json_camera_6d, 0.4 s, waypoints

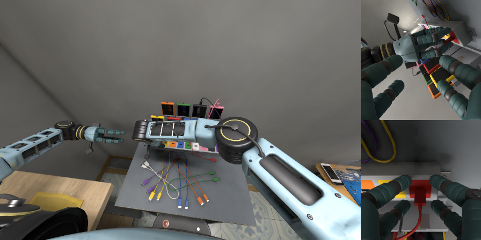R -127 121 643, 4 36 93, -99 -8 8, 20, tips 19 -18 131, 19 18 131, -19 21 132, -19 -22 132. L -284 78 559, 98 15 15, -16 7 98, 43, tips 19 30 131, 19 -29 131, -19 -30 131, -19 30 131. Base. Camera 619, 0 -67 -75
{"right": {"position": [-0.127, 0.121, 0.643], "rotation": [-0.104, 0.930, -0.352, -0.994, -0.083, 0.077], "gripper": 0.020, "thumb": [0.019, -0.018, 0.131], "index": [0.019, 0.018, 0.131], "middle": [-0.019, 0.021, 0.132], "ring": [-0.019, -0.022, 0.132]}, "left": {"position": [-0.284, 0.078, 0.559], "rotation": [-0.136, 0.986, -0.097, -0.162, 0.074, 0.984], "gripper": 0.043, "thumb": [0.019, 0.030, 0.131], "index": [0.019, -0.029, 0.131], "middle": [-0.019, -0.030, 0.131], "ring": [-0.019, 0.030, 0.131]}, "base": [0.000, 0.000, 0.000]}

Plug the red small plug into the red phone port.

{"right": {"position": [-0.127, 0.133, 0.615], "rotation": [-0.095, 0.932, -0.349, -0.995, -0.082, 0.052], "gripper": 0.021, "thumb": [0.019, -0.019, 0.131], "index": [0.019, 0.019, 0.131], "middle": [-0.019, 0.018, 0.131], "ring": [-0.019, -0.019, 0.132]}, "left": {"position": [-0.283, 0.079, 0.557], "rotation": [-0.136, 0.986, -0.095, -0.162, 0.073, 0.984], "gripper": 0.043, "thumb": [0.019, 0.030, 0.131], "index": [0.019, -0.030, 0.131], "middle": [-0.019, -0.030, 0.131], "ring": [-0.019, 0.030, 0.132]}, "base": [0.000, 0.000, 0.000]}
